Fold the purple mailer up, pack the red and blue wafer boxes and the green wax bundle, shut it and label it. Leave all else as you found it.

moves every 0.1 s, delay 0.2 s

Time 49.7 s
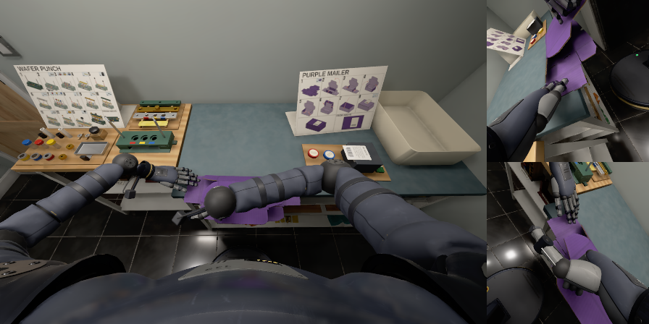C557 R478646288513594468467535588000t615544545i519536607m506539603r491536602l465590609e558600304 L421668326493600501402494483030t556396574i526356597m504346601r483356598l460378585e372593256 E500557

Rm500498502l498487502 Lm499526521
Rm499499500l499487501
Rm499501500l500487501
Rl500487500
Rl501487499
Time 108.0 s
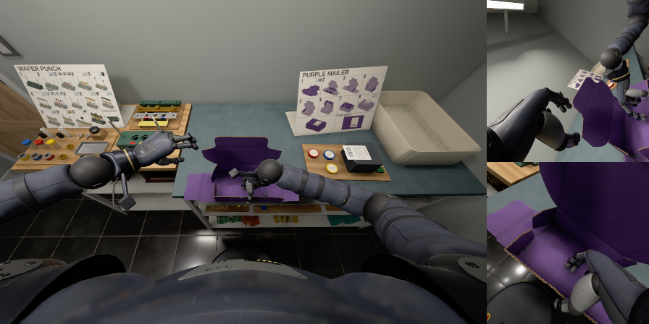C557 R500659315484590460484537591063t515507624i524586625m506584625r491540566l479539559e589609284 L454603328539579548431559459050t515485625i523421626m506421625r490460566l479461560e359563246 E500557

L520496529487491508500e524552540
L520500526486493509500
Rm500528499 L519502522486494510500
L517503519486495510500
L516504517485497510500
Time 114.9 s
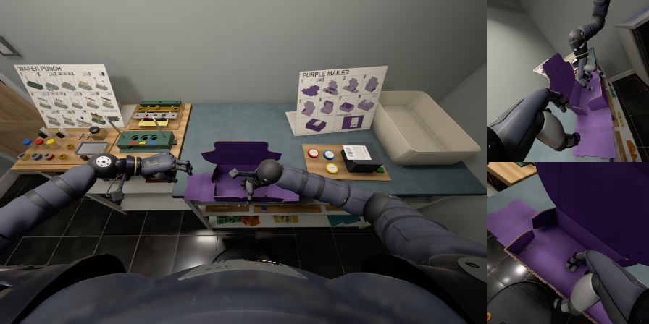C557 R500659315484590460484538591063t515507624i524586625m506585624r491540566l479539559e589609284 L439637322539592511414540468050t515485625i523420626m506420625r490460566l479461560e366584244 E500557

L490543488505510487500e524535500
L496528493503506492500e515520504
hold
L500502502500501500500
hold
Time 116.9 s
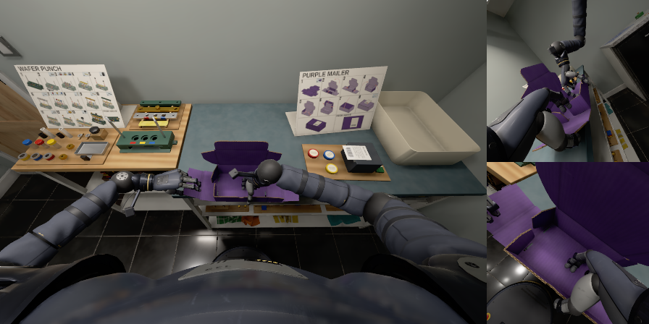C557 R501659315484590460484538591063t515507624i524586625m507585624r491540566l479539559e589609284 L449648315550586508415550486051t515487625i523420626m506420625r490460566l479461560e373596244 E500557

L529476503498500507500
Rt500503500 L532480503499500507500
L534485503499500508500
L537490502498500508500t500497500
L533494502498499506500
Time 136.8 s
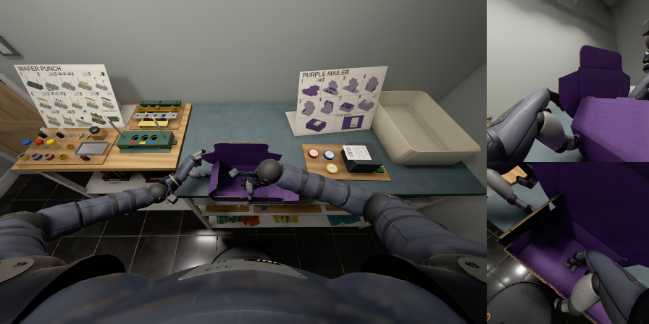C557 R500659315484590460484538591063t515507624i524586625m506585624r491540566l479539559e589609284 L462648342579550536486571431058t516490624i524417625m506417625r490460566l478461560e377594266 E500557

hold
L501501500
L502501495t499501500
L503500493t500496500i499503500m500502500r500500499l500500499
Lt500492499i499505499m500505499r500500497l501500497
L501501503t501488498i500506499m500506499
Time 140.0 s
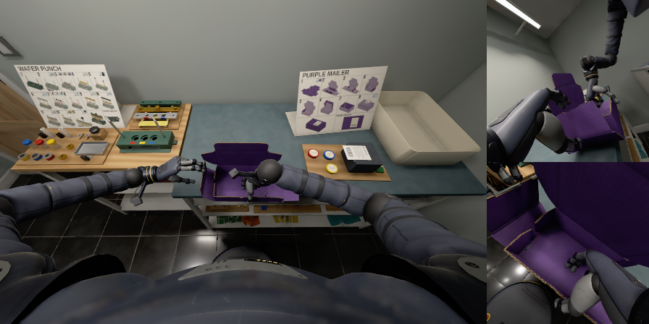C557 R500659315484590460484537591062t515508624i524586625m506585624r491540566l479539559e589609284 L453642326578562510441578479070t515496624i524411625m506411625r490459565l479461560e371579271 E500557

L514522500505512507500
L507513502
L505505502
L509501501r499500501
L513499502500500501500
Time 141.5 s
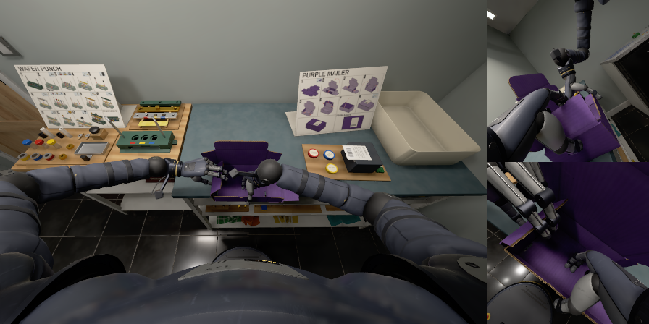C557 R500659315484590460484537591063t515507624i524586625m506585624r491540566l479539559e589609284 L473645324564577502423564498072t515498624i524411626m506411625r490460567l479461560e377578283 E500557

Rm499525501 L500501502t500496501
Lt500496500i500499500
L500502502t500498500i500509500m500508500
L499503502t499500500i500513500m500512500
Rm500525501 L499504502499500501500i500508500m500512499
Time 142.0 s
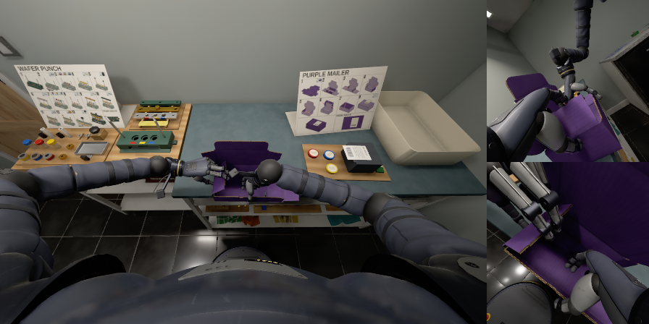C557 R500659315484590460484537591063t515507624i524586625m506585625r491540566l479539559e589609284 L473646324563577502423563498069t515497624i524413625m506412626r490460567l479461560e377578283 E500557

Rt500502500 L499505502499500502500t501485500i500501500m500501499r500500498l500500499
R502511501 L500505502500500503500t502469498i499505500m500503498r500500497l500500497
L500505502500500503500t503459494i499512499m500508497
Rm500525500 L501504502499500504500t502465494i499517498m500511497r500500497l501500497
L502505502499501506500t503464493i499522498m499514497r500500497
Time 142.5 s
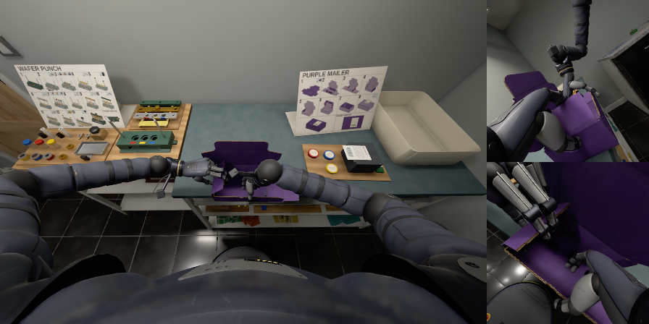C557 R501659315484590460484537591063t515507624i524586625m506585625r491540566l479539559e589609284 L472647324560580502420561498059t515492624i523415625m506421624r490460564l479461558e377578284 E500557

L502506502500501507500i499521498l501499498
Rm501525500 L503506502500500506500r500500497l500500498
L502506502500500505500t503463492i499518498m500509498l500500498
hold
Rt500503500 Lm500509499r500499497l500499498
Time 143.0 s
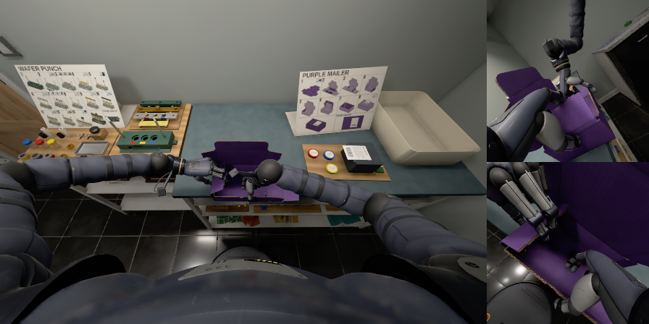C557 R501659315484590460484537591064t515507624i524586625m506585624r491540566l479539559e589609284 L472648325550587502413550498054t515491625i524419625m506425623r490460560l479460554e378572287 E500557

hold
Rt500503500
Lt501480498i499509500m500505499
L500503502t500498500i500501500m500501499r500501501l500500501
L500501502499501498500t500501500i500499500m500499500
L501500503499500496500t500502500i500498500m500497500
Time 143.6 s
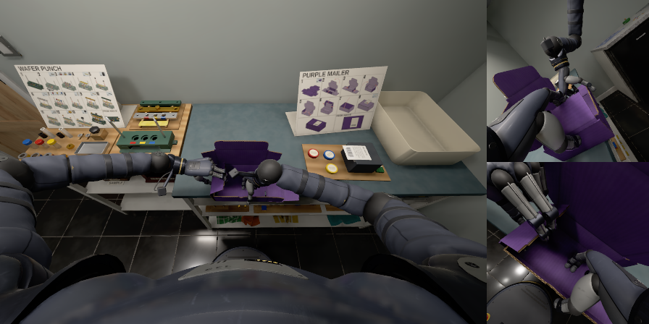C557 R501659315484590460484537591063t515508624i524586625m506585624r491540566l479539559e589609284 L472648325549587502413549498054t515491624i523419625m506425624r490459557l478459552e378572287 E500557

L503499503500500494500t500502500i500497500m500496500
L502498502500500493500t500504499i500493500m500490500r500500502l500501501
Rm500525501 L501496502500500491500t500507500i500490500m500486501r500500503l500500502
L500496503500500489500i500493500r500501503l500500503
Rm499525501 L499496503500500488500r500500502l500500503
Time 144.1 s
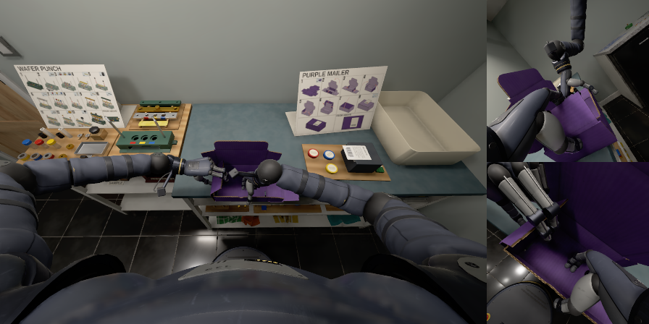C557 R501659315484590460484537591063t515507624i524586625m507585624r491540566l479539559e589609284 L472647324555583501417555498065t515497624i523414625m506420624r490460559l478460553e377575286 E500557

L498497502500500488500t500499500m500498500r500500502l500500503
L498498502500500488500t500497500r500500502
L498498502500500489500t500495501i500500501r500500502e503509498
L499499503500500492500t500494501m500499501r500499503l501501502
L500500503500500496500t500494501
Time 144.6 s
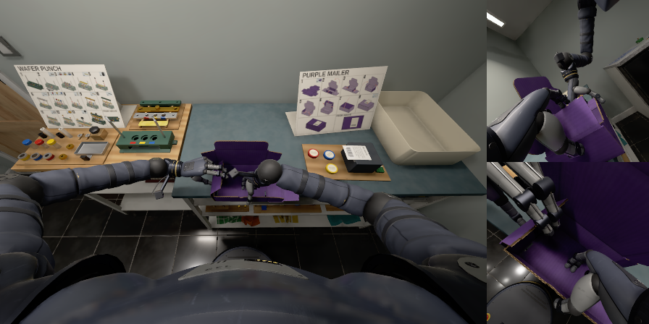C557 R501659315484590460484537591063t515507624i524586625m506585624r491540566l479539559e589609284 L472644324571570502430571498081t515504624i523407625m506409625r490461563l478460557e378582282 E500557

Lt500494501
Rt499502501
Lt500495501
L500501502500500499500t500499500i500502500m500503500
Rt500504500m500526500 L498500502500500493500t500501500i500510500m500511500
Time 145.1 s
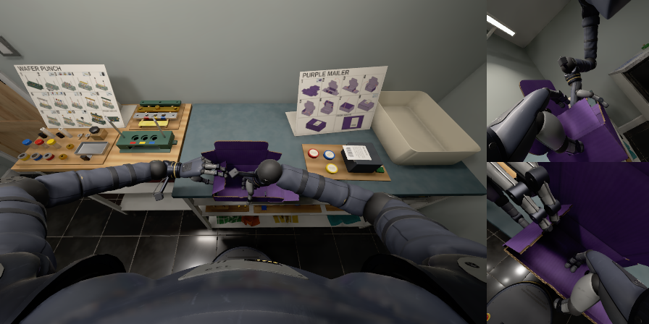C557 R500659315484590460484537591063t515507624i524586625m506585624r491540566l479539559e589609284 L472643324576565502435576499078t515500625i523407626m506407626r490460566l479461559e379583282 E500557

L495501502500500488500t500502500i500510500m500512500
L495503502500500489500t500501500i500510500m500512500
Rt500504500 L496504502500500493500t500501500i500509500m500505500
L498505502499500496500t500501500i500504500m500505500
L498505503499500499500t500500499i500500499m500501500
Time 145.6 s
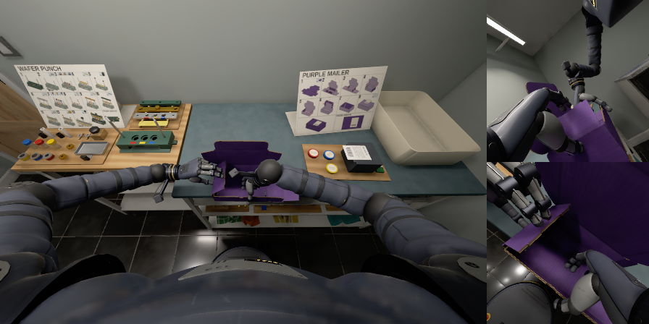C557 R501659315484590460484537591064t515507625i524586625m506585624r491540566l479539559e589609284 L470643324585553502447585499067t515502625i523419626m506421626r490460566l479461559e381588280 E500557

L499505503500500502500t500492501i500502499m500504499r500500499l500500499
Rm500525501 L500506503500500504500r500500498l500500498
L501506502499500506500t500492501i500504500m500504499
L502505502499500508500r500500498
L503505503500500511500t500496500i500502500m500503500
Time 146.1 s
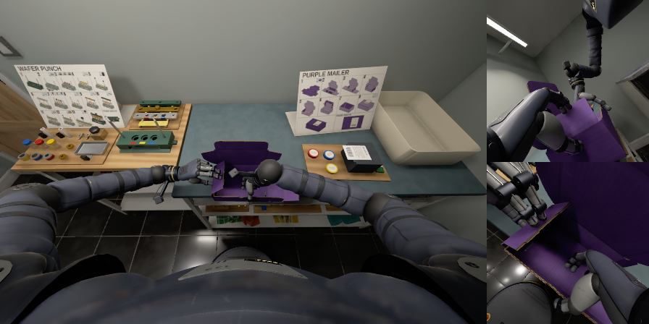C557 R500659315484590460484537591063t515508625i524586625m506585624r491540566l479539559e589609284 L470645324584554502446584499059t515498625i523424625m506425625r490460565l479461559e381588281 E500557

L503505503500500513500t500497500i500502500m500503500l500500499
L503505503499500515500t500497500i500503500m500503500
L503504502499500516500t500497500i500503500m500503500
L504503502499500516500t500495500m500500499
Rt500503500 L505503502499500515500t500494499m500500499r500499499
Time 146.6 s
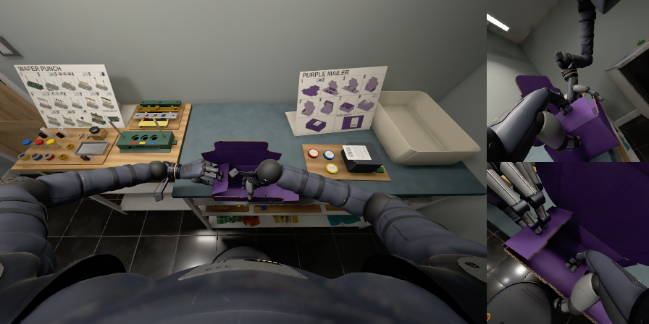C557 R500659315484590460484537591063t515508625i524586625m506585624r491540566l479539559e589609284 L471647324571571502429571499049t515492625i523427625m506428625r490460563l478461557e378582282 E500557

Rm501525501 L503503503500500510500t500494499i500504499m500506499l501500499
L501502503500500504500i500506500m500508500
Lt500496500i500506500m500508500
Rt499502500 Lt500495500i500505500m500507500
Rm500525501 Lt500494499i500505499m500507499
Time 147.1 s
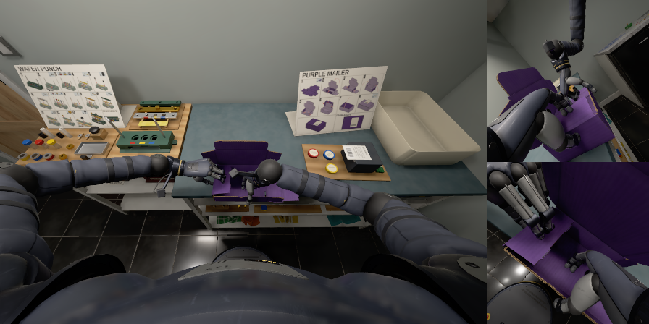C557 R500659315484590460484537591063t515508624i524586625m507585624r491540566l479539559e588609284 L471649324554584502416554498039t515486624i523432625m506432624r491459562l479461556e377575286 E500557

Lt500494499i500505500m500507499r499500499
Lt500494499r499500498l500499499
Ll500499498
Lt500497500r500499498
L500501502499500501500t500498500i500499500m500502500
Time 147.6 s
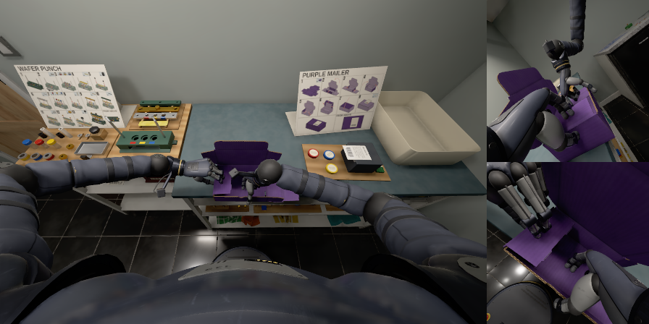C557 R501659315484590460484537591063t515507624i524586625m507585624r491540566l479539559e589609284 L471648324555584502416555498028t515483624i523440625m507439625r490459561l479460555e378575286 E500557

Rm500525501 L501502502499500505500i500496500m500499500r500500501l500500501
L503504502500500511500t500498500i500490500m500492500
Rm499525501 L504505502500499514500i500487500m500487500r500499504
L504505502501499514500i500489501m500487501l500500502
L504506502503499516500m500490501r500500502
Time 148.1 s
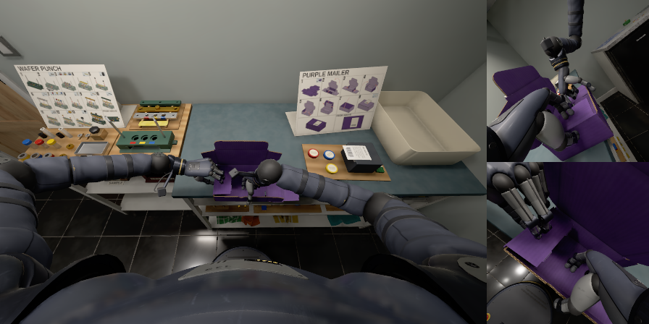C557 R501659315484590460484537591063t515507624i524586625m506585624r491540566l479539559e589609284 L472649324545589502411545498033t515482624i523434625m506435624r490459561l478460555e379570289 E500557

L505506502505498518500m500493500r500500502
L505507502506498519500m500496501r500501501l500500502
L504508501505499518500m500501500r500501501
Rm500525501 L502506502503500512500m500503500r500501501
L500504503501500505500l501501501
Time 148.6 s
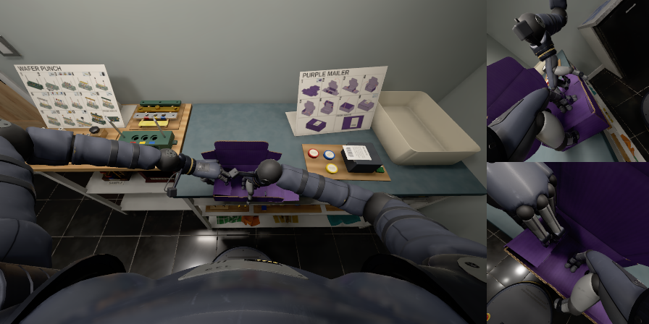C557 R501659315484590460484537591063t515507624i524586625m506585624r491540566l479539559e589609284 L473652324516598510401516497044t515482624i523425626m507422625r490458564l478460558e390552304 E500557

Lt500498500i500500499r500501501
L499502502500500500500
Lt500498500
hold
L501503502501500504500t500494499i500502500m500503499r500500499
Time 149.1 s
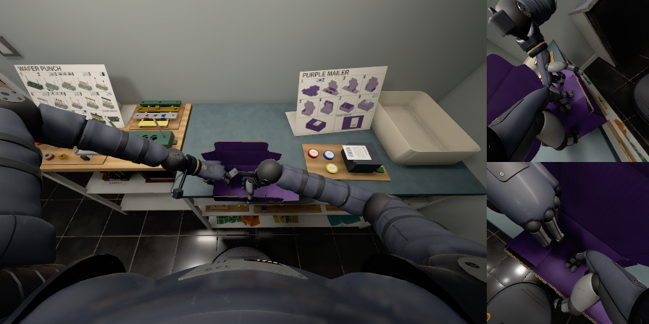C557 R501659315484590460484537591063t515507624i524586625m506585624r491540566l479539559e589609284 L473653324508599513400509497042t515481624i524424625m507424625r490460566l479461559e393549306 E500557

L501505502503500507500t501493499i500503500r500500497l500500498
L501505504504500507500m500504499e517491510
L501505503503500506500t501494499i500503500r500500497l501500497e509499505
L500505502502500506500t500493499r500500497e507499504
L500505503502501506500t500496500m500500501l501499498
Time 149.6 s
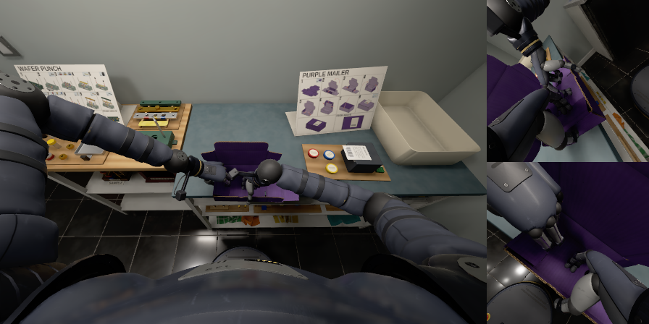C557 R500659315484590460484537591063t515507624i524586625m506585624r491540566l479539559e588609284 L473654324501599516400502497039t515480624i524426625m507427624r490460564l479461558e399545310 E500557

L502508503504501509500t500498500i500501500r500499498l500499498e515499508
L503512502507501513500t499500500i499500500
Rt500502500m501525501 L502514500507501516500i500499500m500499500r500499500l500500501e529503513
L501513500506501516500t500500501r500500501e529503512
L501509502504501511500t501500500m500499500r500500502l500501502
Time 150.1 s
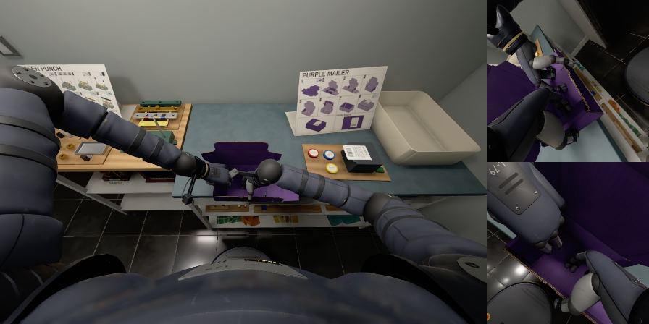C557 R501659315484590460484537591063t515507624i524586625m506585624r491540566l479539559e589609284 L472657325486596524401486498037t515479624i523427625m507427625r490459560l479460554e406544313 E500557

Rm500525500 Lt501501500r500500502l500501502
Lm500499500r500500502
hold
L499502502t500497500i500501500m499500500r500500502l500500501
Rt499502500 L498502502t501489499i499505500m500505499r499500500
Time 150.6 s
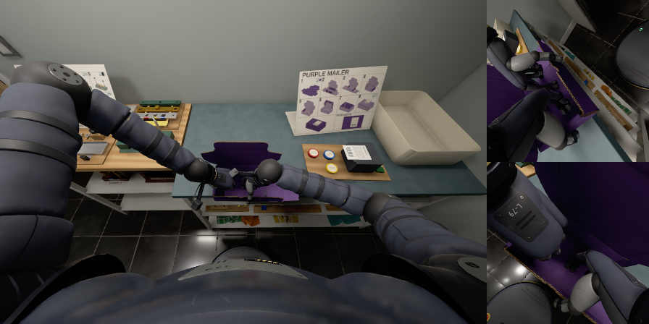C557 R500659315484590460484537591063t515507624i524586625m506585624r491540566l479539559e589609284 L472660324471591530404471498040t515481624i524425625m507426625r490459563l479461557e415545317 E500557

L497501502t501488498i499506500r500500499l501499499e494503498
L496501502t501489498i499508499m500506499r500500498l501499498e491504497
L497501502t500489498i500509499m500506499r500499498e491505497
Rm499526501 L498500502t500489498i500509499m500506499r500499498l500500498e494502498
L498500502t501489498i500508499m500505499e492503497
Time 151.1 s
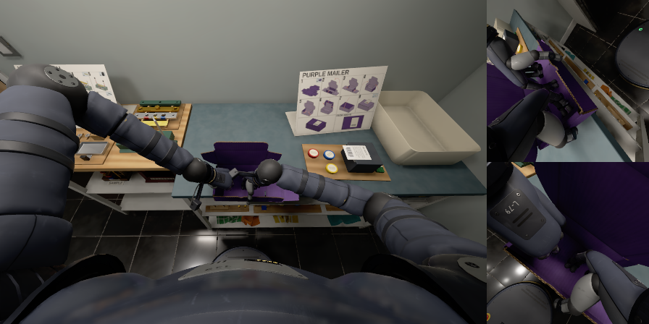C557 R500659315484590460484537591064t515507624i524586625m506585624r491540566l479539559e589609284 L471660324471591530404471498029t516473624i523428625m506430624r490459563l479460557e412546316 E500557

Rt499503500 L498500502500500499500t501487497i499508498m500506499r500500498
L497499502500500498500t501485496i499509498m499506499
L497497502500500497500t501484496i499510498m499507498l500500499e486502494
L497497502500500496500t501484495i499511498m499509497e483506492
Rm500526500 L498498502t501484495i499511497m500510497r500499499l500499499e488505494
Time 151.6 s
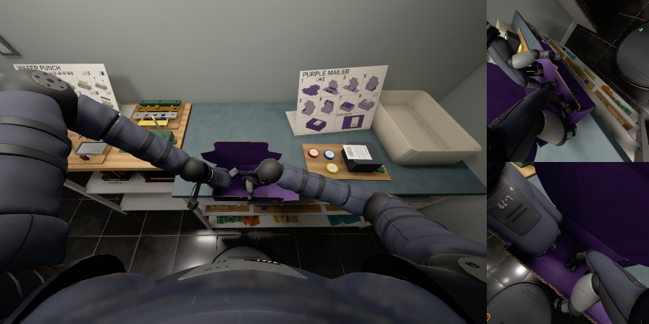C557 R500658315484590460484537591063t515507624i524586625m506585624r491540566l479539559e589609284 L470659324473591530404473498018t515468623i523434625m506435624r490459560l479460555e406548313 E500557

Lt501483494i499512497m500510497
Lt501483493i499512496m500510496
Rt500503500 Lt501481493m500509497r499500499l500500499
Lt501480492i499508497
Lt501479491i498509497m500508497r500500498e496502498
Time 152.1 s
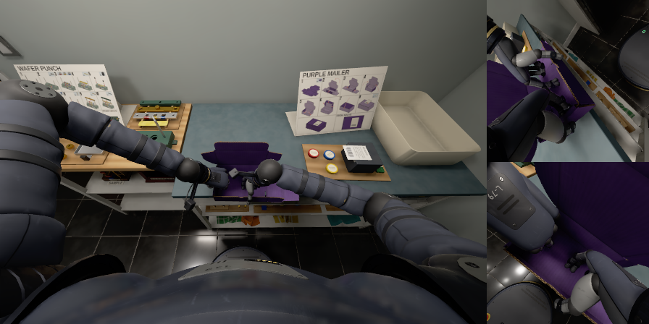C557 R501659315484590460484537591063t515507624i524586625m506585624r491540566l479539559e589609284 L469659324476592531403476498005t516463623i523442624m506443623r490458559l478459553e402550312 E500557

Lt501481493i499508498m499507497r500499498l500499499e487511493
Rm501526500 Lt500484494i499506498m499506497l500499498e482518489
Lt500486495i499505498m499505498e481521487
Lt500488495m500504498e482523486
Lt500489496i499504499r500500499e483524485
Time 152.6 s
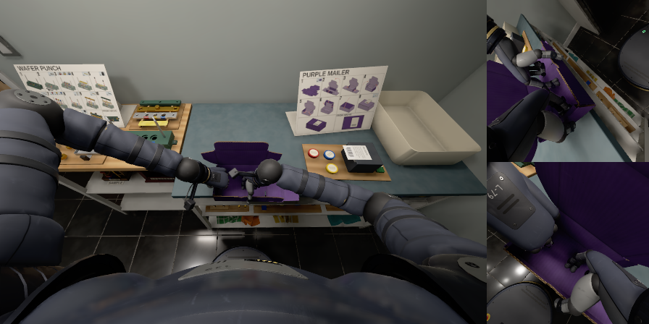C557 R501659315484590460484537591063t515508624i524586625m506585624r491540566l479539559e589609284 L469659324476592531403476498005t515463623i523442624m506443623r490457557l478458552e398554309 E500557

Rt500503501 Lm500504499e485525484
Lt500490497i500503499m500503499e486526483
Le488527482
Rm500526500 Le490527482
Li500504499m500504498e492526482
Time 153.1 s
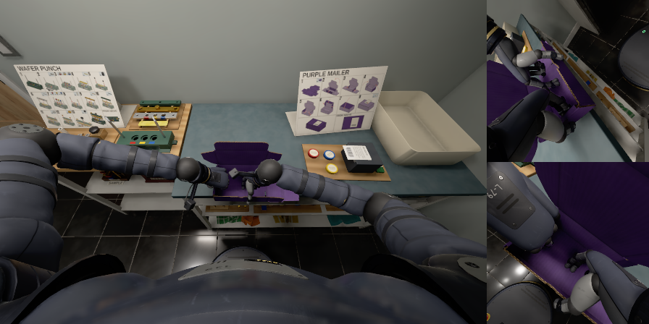C557 R501659315484590460484537591064t515507625i524586625m506585624r491540566l479539559e589609284 L469658324476592531403476498006t515463624i523442624m506443624r490457556l478458551e388570299 E500557

Le494527481
Rt499504500 Le495527480
Rm500525501 Lt499489497e497527480
Le498526480
Le501526480
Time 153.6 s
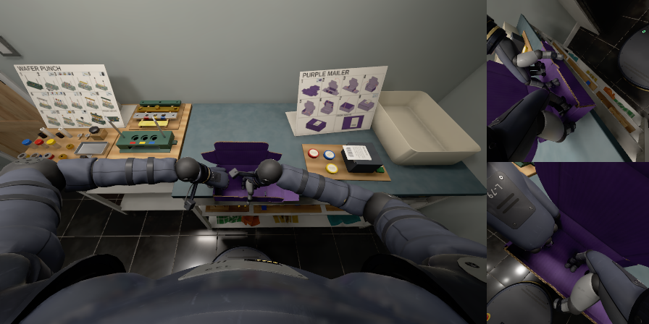C557 R501659315484590460484537591064t515507625i524586625m506585624r491540566l479539559e589609284 L469658324476592531403476498006t515464624i524442625m506443624r490457556l478458551e385582291 E500557

Le503526480
L500500501498500498500e502521482
Rt499503499 L499500502492499493500e497508489
L499500503489498489500
Rm500524501 L499500504490498489500
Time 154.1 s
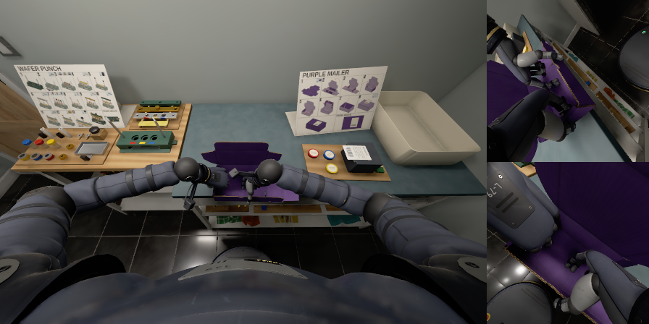C557 R500659315484590460484537591063t515508625i524586625m506585624r491540566l479539559e589609284 L469658324479594528402478498006t515463624i524442625m506443624r490457556l478458551e385595279 E500557

L499501504491499491500
Rt499502500 L500502504491499493500
L500504504491500493500
Rt499501501 L499506504490500491500
L499508504490500491500t501490496i499502499
